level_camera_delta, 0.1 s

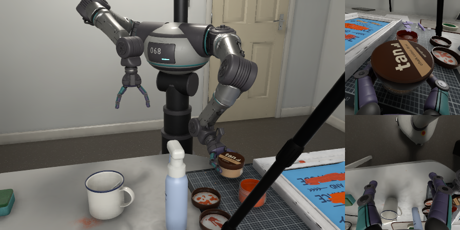R -122 303 886, 1 100 -6, 98 1 21, 82, tips 0 -47 96, 8 46 96, -8 46 97. L 158 434 737, 40 34 -85, -91 1 -42, 58, tips 0 34 96, 8 -36 97, -8 -36 97. Camera 1219, 0 36 93, 100 0 0

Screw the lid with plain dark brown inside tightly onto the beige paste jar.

R500500500500500500501i500500500m500500500 L505513499500500500485t500464490i500528496m500529496
